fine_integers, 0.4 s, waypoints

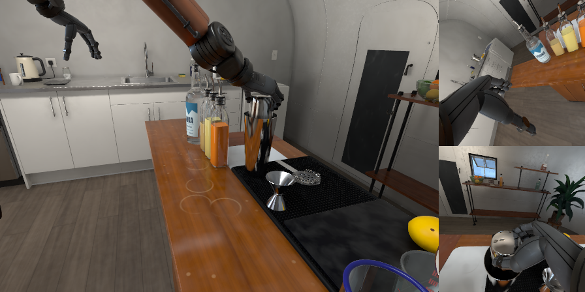R 622 -558 225, 63 17 -76, 29 -96 2, 53, tips 17 8 105, 19 73 105, 5 73 105, -10 68 102. L 488 -71 323, 0 0 -100, -100 0 0, 81, tips 13 10 103, 18 -89 104, 3 -89 105, -11 -90 102. Camera 0 -733 362, 83 39 -39, 44 -90 2
62222,-55828,22549,-28386,-4227,-10556,5256,1683,769,10476,1921,7259,10531,453,7310,10513,-1040,6805,10199,48799,-7089,32324,-22220,22207,-27,8060,1261,1029,10332,1775,-8898,10428,336,-8947,10526,-1057,-9014,10208

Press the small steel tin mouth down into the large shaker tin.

62135,-55638,20603,-28357,-4103,-10279,3763,1783,5269,8876,1720,4545,10026,353,5610,10213,-1027,6217,10175,48988,-7218,32230,-22223,22208,2,8060,1261,1028,10332,1775,-8898,10427,336,-8947,10526,-1057,-9014,10208
